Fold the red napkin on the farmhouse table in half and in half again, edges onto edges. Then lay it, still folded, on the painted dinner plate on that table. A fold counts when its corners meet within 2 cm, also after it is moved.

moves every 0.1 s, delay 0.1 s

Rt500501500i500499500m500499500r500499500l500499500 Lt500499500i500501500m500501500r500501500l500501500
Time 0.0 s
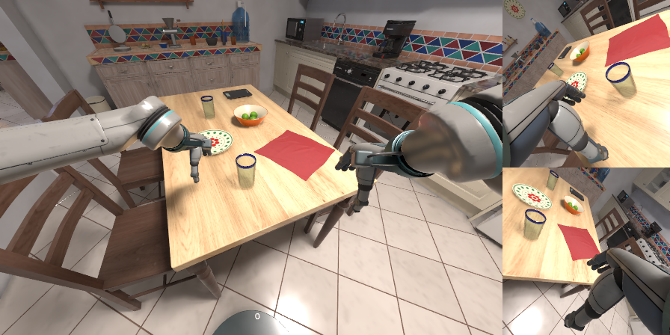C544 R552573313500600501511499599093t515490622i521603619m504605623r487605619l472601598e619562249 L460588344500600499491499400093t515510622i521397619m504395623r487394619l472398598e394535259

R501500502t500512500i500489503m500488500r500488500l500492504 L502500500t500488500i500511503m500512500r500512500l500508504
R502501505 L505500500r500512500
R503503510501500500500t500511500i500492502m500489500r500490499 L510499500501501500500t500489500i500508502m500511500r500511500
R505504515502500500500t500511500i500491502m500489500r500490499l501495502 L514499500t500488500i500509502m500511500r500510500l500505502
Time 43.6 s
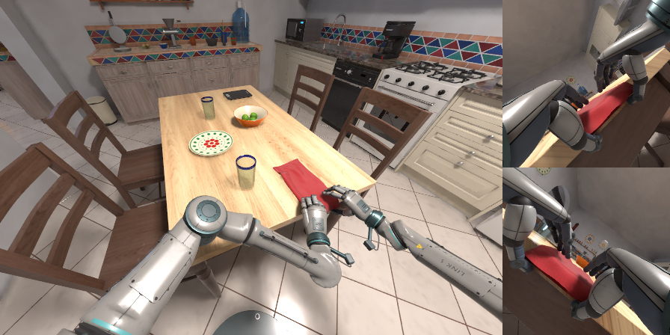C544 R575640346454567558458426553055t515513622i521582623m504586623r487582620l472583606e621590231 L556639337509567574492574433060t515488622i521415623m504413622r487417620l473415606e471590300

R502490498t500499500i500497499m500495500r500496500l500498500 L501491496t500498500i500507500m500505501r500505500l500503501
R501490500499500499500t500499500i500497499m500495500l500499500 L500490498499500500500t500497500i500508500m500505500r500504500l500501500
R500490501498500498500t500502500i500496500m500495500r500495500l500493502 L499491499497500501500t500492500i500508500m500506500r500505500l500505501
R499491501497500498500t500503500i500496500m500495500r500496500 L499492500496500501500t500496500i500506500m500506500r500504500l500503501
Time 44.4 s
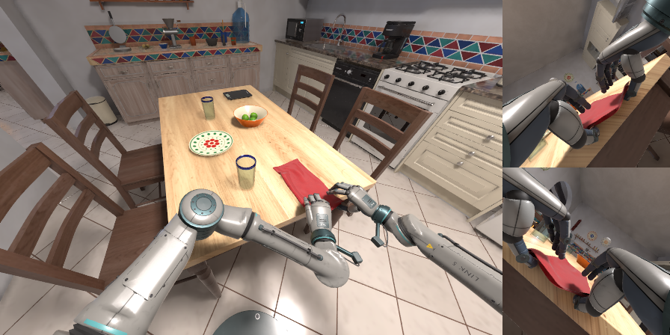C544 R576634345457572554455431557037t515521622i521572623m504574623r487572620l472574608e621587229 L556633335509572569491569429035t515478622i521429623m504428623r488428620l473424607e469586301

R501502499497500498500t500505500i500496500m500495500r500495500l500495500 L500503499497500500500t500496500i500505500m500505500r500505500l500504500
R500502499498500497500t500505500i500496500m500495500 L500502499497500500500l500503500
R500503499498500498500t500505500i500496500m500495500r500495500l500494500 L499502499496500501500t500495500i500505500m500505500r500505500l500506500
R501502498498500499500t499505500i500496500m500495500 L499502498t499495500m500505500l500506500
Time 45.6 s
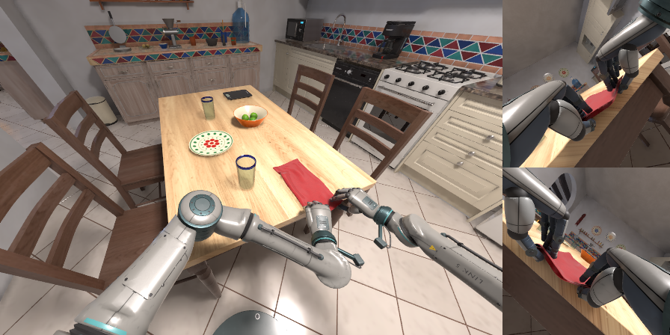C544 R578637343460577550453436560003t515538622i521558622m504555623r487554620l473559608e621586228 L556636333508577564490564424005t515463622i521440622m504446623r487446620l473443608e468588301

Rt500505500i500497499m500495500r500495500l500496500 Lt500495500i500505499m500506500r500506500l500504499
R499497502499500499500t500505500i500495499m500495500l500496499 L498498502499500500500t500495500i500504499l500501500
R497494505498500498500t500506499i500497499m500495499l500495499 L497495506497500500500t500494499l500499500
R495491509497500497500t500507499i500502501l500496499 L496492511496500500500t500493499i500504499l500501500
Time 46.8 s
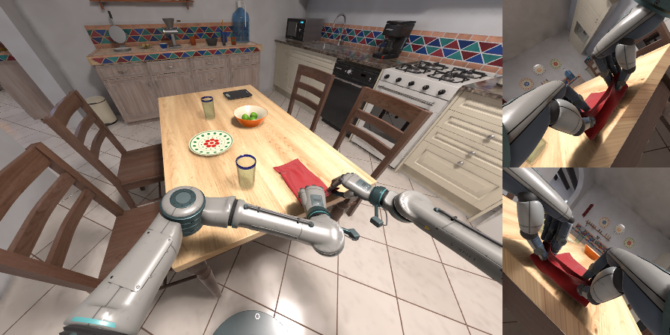C544 R574629351467585542448447566000t516539623i522552620m504550624r487548620l472550606e622580236 L552628342507585552490553416000t516459623i521445621m504450624r487453620l473450606e459586304

Rt501516493i499493497m501494497 Lt501485493i500505498m501506497
Ri499493498
hold
R500500500499500500500
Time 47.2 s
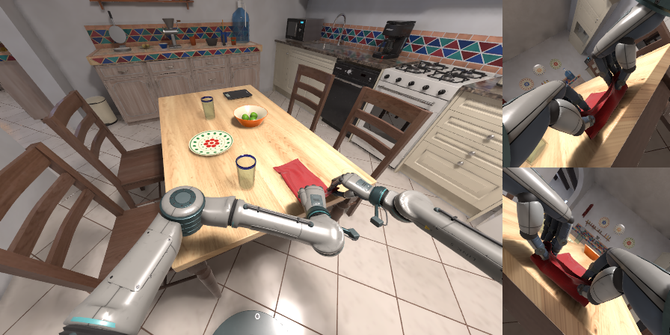C544 R574628351467584542448447566000t516540623i521553620m504550624r487548620l472550606e622580236 L552628342507585552490553416000t516457622i521444621m504450624r487453620l473450606e459586304

hold
R499497503499500499500 L499498503499500500500
R496493508497500497500 L497493507496500501500
R492488515493499495500 L493487513492500501500e489500502
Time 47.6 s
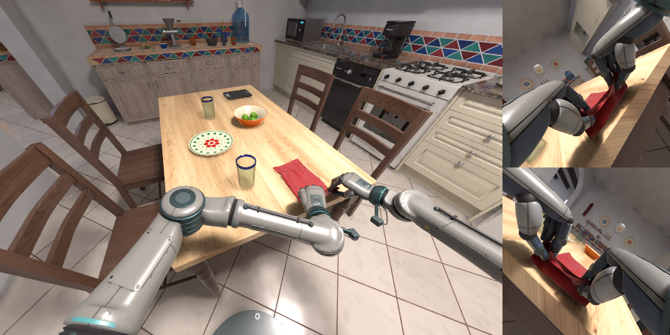C544 R574628352468585541448448567000t516540623i521552620m504550624r487548620l472550606e622580236 L552628342507585552490553415000t516457622i521444621m504450624r487453620l473450606e459586304

R489482521490499493500 L490481519488500501500e487500502
R488478526489500491500 L488479524485500502500e489496502
R488477529488500490500 L488478525484500502500e492495501
R488482529487501490500e489499547 L489482525484500502500
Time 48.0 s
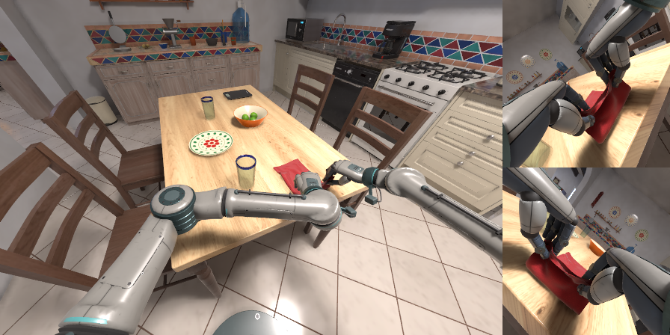C544 R570620361478594527441465573000t516540623i521552620m504550624r487548620l472550606e620579253 L547620351504594534489534407000t517457622i521444621m504450624r487453620l473450606e454585305

R487487530487501490500e485499549 L488488527484500502500
R487494530488501490500e480499549 L488494528485500502500
R487498531489500490500 L488499528485500502500
R488504529491500492500 L489506525488500501500
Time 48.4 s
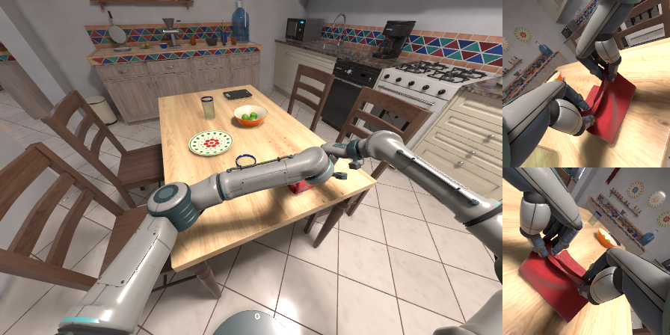C544 R564616374493599508439489578000t516540623i521553620m504550624r487548620l472550606e612578274 L542615361501599511488511401000t517457622i522443621m504450624r487453620l473450606e456584304

R489508528494500494500 L489510524492500501500
R491513526497500497500 L489514522496500501500
R492516525 L490517521
R492518523 L490519520
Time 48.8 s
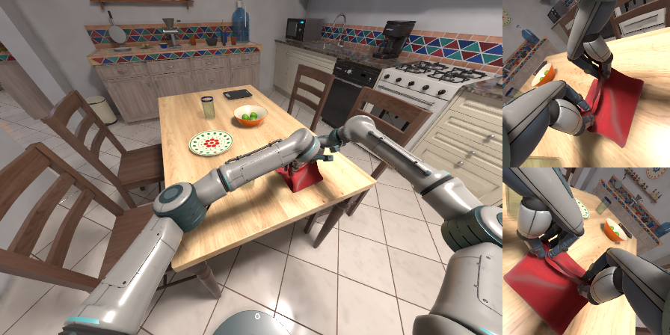C544 R559620385499600499438500579000t516540623i521553620m504550624r487548620l472550606e601578288 L538620371500600500488500401000t517456622i522442622m504450624r487453620l473450606e459585304

R492517523 L491518519i499508498
R494515519 L492516516
R497511514e487507510 L494512512t499488495
R499506508e493507505 L496507506
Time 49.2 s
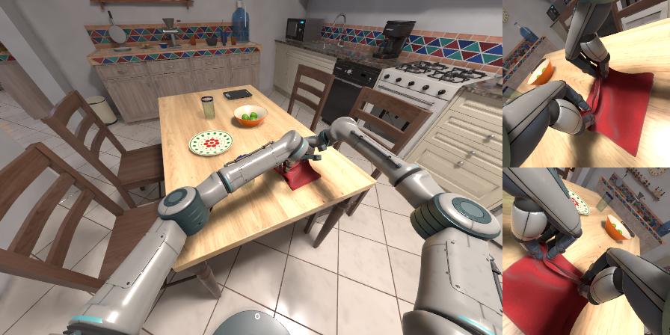C544 R556627394500600499438501579000t516540623i521553620m504550624r487548620l472550606e594580294 L535626379500600500488500401000t518455622i522441622m504450624r487453620l473450606e460587303

hold
hold
L499502500
hold
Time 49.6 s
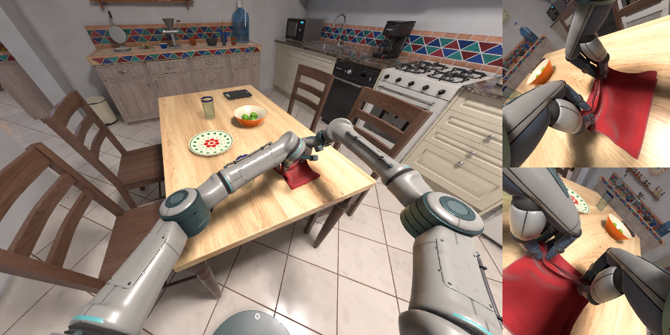C544 R555628395500600499438500579000t516540623i521553620m504550624r487548620l472550606e593581295 L534627380500600500488500401000t518455622i522441622m504450624r487453620l473450606e460588303

hold
R502502502 L498502501
R501504504 L498504503
R499506507 L497507505
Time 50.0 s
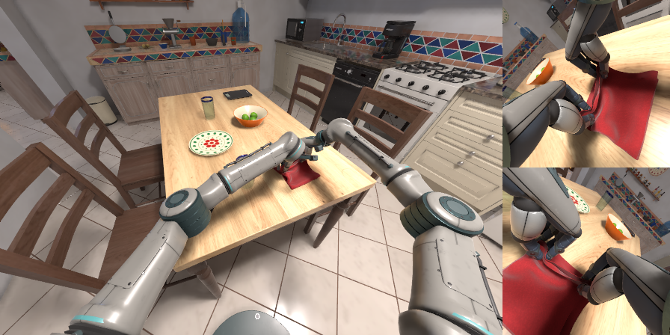C544 R555628396500600500438500579000t516540623i521553620m504550624r487548620l472550606e592581296 L534628381500600500488500401000t518455622i522441622m504449624r487453620l473450606e460588303

R498508509 L496510506
R498509509 L496511507
R498509509 L496510507
R499507507 L497508506
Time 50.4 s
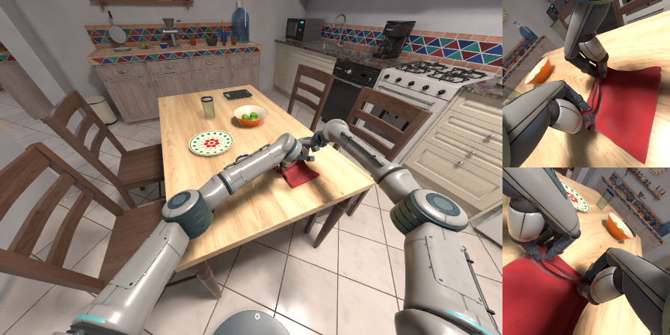C544 R553631399500600499438500579000t516540623i521553620m504550624r487548620l472550606e589582298 L533631383500600500488500401000t518455622i522441622m504449624r487453620l473450606e462589303

R500505505t501515494 L497505504l501502500
R500503505502500500500t500510496i500497499m500498498r500503500l500503501 L499503504501500500500t498494497i499506499m500502498r500496500l500498501
R499501505502500501500t500503498i500501500m500503499r500507500l500506501 L499502505t498502499i499503499m500496499r500492500l499493502
R499500504502500502500t499491499i500511502m500512499r500514500l500513502 L500501504502500500500t497513500i500496501m500488500r499483501l499487502
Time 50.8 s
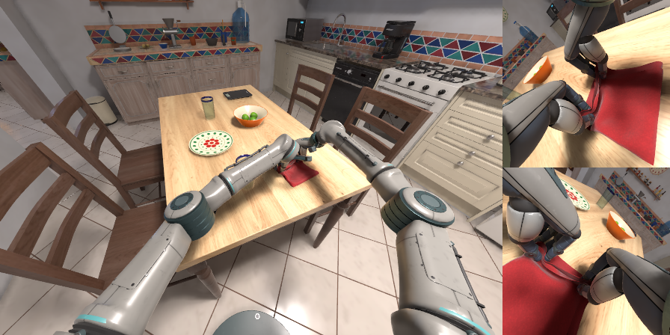C544 R552633402500600501438499579000t516541623i521553621m504551623r487549620l472552607e585583300 L532633386501600501488501401000t518454621i521441622m504449624r487451620l473449606e463590302

R499499504503500502500t499497499i500505501m500507499r500507500l500506501 L501500504t497510501i500501500m500491500r500492500l498492501
R499499503503500502500t499487500i499512502m500514500r500512500l501509500 L500500504502500500500t498515501i500492501m500486500r500489499l500490501
R498499503502500502500t500495500i500504501m500506500r500505499l501505500 L500499504503500500500t500506500i500497500m500496499r501496499l501496500
R497499504502500502500t500490500i500509500m500510500r500510499l500510500 L500499504t500509500i500491501m500492499r500492499l501491500
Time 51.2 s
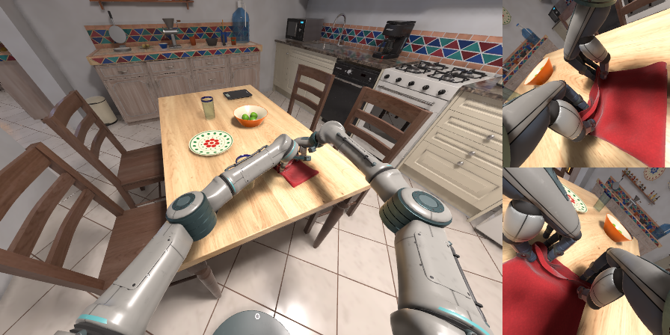C544 R551633403497600504438495579016t515532622i521563623m504563623r487563620l472562608e585584300 L532633388501600503488504401017t515468622i521437623m504436624r487437620l472437608e463590302

R496499504502500501500t500496500i500504500m500504500r500505500l500507500 L500499505502500500500t500503500i500496500m500498499r500496500l500495500
R498499504502500501500t500493500i500507500m500507500r500508500l500509500 L500498505502500500500t500507500i500492500m500493500r500492500l500491500
R498499503503500502500t500496500i500504499m500503500r500504500l500505500 L499499504502500500500t500504500i500496500m500496500r500495500
R498499503503500502500t500494500i500506500m500505500r500506500l500506499 L499499504502500500500t500507500i500494500m500494500r500494500l500493499
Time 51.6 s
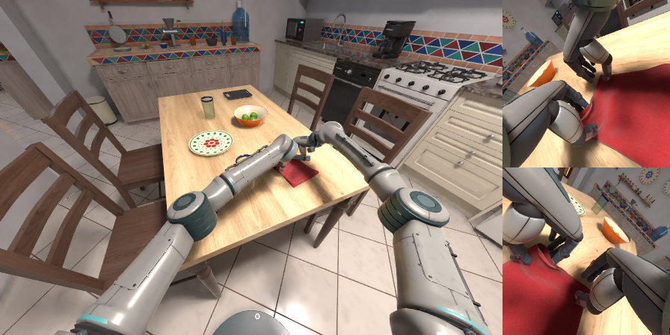C544 R550632405495600507438491578030t515525622i521570623m504571623r487571619l472573608e585584300 L532632390501600506488506401030t515474622i521430623m504430623r487429619l473428608e464589302

R499498503502500502500t500495500m500504500 L499498504502500500500i500496500m500496500r500496500
R499494502t500494500i500505500m500505500r500505500l500505499 L500494502t500506500i500495500m500495500r500495500l500495499
R499489500 L500490500
R501483499 L501484499
